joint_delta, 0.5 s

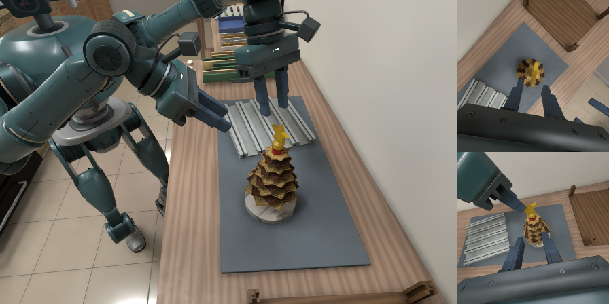R joints 95 0 -56 62 -107 77 4, 589 121 334, 41 59 -70, 82 -57 1, 34. L joints 122 26 -106 53 108 -88 16, 628 224 329, 32 -5 -95, -16 -99 0, 35. Torso joints 332. Base. Camera 876 -109 635, -52 44 -73, 67 74 -4

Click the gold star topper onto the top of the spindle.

R501500500499500500499500 L587618488694518473572500 B500500500
